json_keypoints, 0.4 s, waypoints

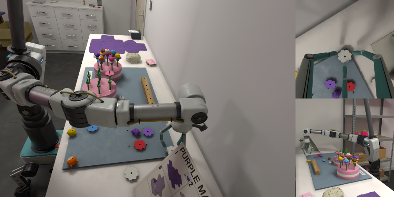R 757 -453 43, 0 0 -100, -84 -54 0, 61, tips 0 -37 199, 32 19 200, -32 18 200. Base. Camera 505 -844 652, 20 76 -62, 98 -17 11
{"arm": {"points": [757.7, -452.2, 163.4, 791.4, -430.6, 43.2, 723.3, -474.7, 43.6], "thumb": [0.0, -36.8, 198.9], "index": [32.1, 18.6, 199.5], "middle": [-32.0, 18.5, 199.5]}, "base": [0.0, 0.0, 0.000]}

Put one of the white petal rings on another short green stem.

{"arm": {"points": [756.4, -451.7, 145.3, 790.2, -430.0, 25.1, 721.9, -474.2, 25.5], "thumb": [0.0, -37.0, 199.0], "index": [31.6, 18.1, 199.6], "middle": [-31.6, 18.2, 199.6]}, "base": [-0.1, -0.1, 0.000]}
